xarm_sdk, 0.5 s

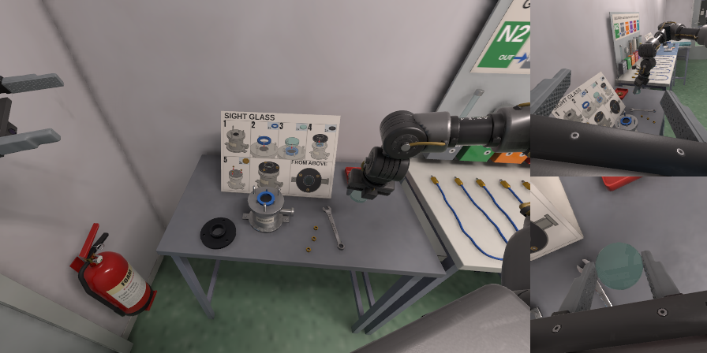R 475 -471 115, 34 -22 -91, -56 -83 -1, 54. L 555 180 476, 0 -100 4, -94 -1 -34, 110. Base. Camera 129 -28 633, 69 -25 -68, -34 -94 0
right.set_servo_cartesian([475.4, -471.4, 115.3, -179.5, -24.0, -34.5])
right.set_gripper_position(420)
left.set_servo_cartesian([554.5, 180.4, 475.7, -83.9, -69.7, 174.2])
left.set_gripper_position(850)
base.move(0.0, 0.0, 0.0)

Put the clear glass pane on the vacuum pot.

right.set_servo_cartesian([515.7, -339.0, 172.6, -179.8, -23.8, -29.3])
right.set_gripper_position(400)
left.set_servo_cartesian([554.2, 180.5, 475.8, -83.9, -69.7, 174.3])
base.move(0.1, 0.0, 0.0)
